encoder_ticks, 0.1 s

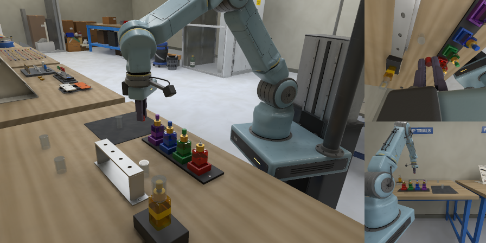R joints -9 33 13 87 -29 72 33, 586 162 184, 0 -1 -100, -49 -87 1, 12. Torso joints 518. Base. Camera 637 818 448, -23 -89 -40, -97 24 2
1951,2422,2201,3038,1720,2867,2428,12,518,0,0,2048

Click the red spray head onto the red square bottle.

1894,2360,2151,3152,1781,2798,2689,8,518,0,0,2048
